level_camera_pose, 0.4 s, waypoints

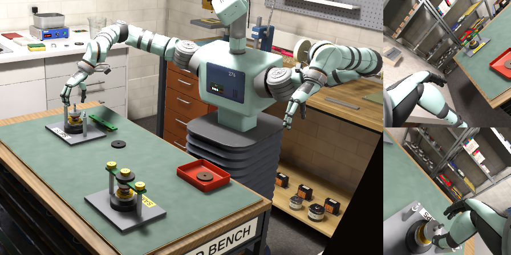R -388 625 1618, -1 100 -1, -74 -2 -67, 48, tips 13 10 104, 20 70 105, 5 70 105. L 333 485 1225, 0 100 0, 65 0 76, 81, tips 13 10 103, 18 -89 104, 3 -90 105. Camera 767, 3 40 92, 100 -7 0
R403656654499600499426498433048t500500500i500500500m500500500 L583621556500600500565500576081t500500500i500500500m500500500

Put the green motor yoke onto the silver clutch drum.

R409649660499600499426498433039t500507500i500495500m500495500
